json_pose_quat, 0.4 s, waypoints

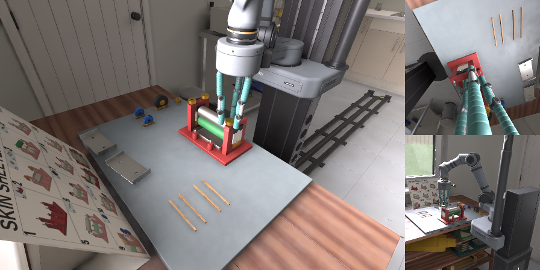R 523 150 149, 0 -1 -100, 90 43 0, 33. Base. Camera 914 474 467, -54 -60 -60, -76 65 3
{"arm": {"position": [0.523, 0.150, 0.149], "rotation": [0.004, 0.536, 0.844, -0.002], "gripper": 0.033}, "base": [0.000, 0.000, 0.000]}

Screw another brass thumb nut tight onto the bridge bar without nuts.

{"arm": {"rotation": [0.005, 0.182, 0.983, -0.001]}}
